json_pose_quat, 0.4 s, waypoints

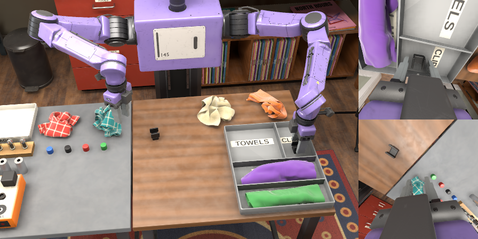R 421 -228 130, 9 0 -100, 82 -57 7, 33. L 532 384 41, 0 0 -100, -100 -2 0, 48. Base. Camera 1461 -80 1177, -69 4 -72, 8 100 -2
{"right": {"position": [0.421, -0.228, 0.130], "rotation": [0.019, 0.885, 0.463, 0.040], "gripper": 0.033}, "left": {"position": [0.532, 0.384, 0.041], "rotation": [0.000, -0.715, 0.699, 0.000], "gripper": 0.048}, "base": [0.000, 0.000, 0.000]}

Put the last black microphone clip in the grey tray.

{"right": {"position": [0.421, -0.229, 0.130]}, "left": {"position": [0.526, 0.366, 0.092], "rotation": [0.001, -0.715, 0.699, 0.000], "gripper": 0.049}}
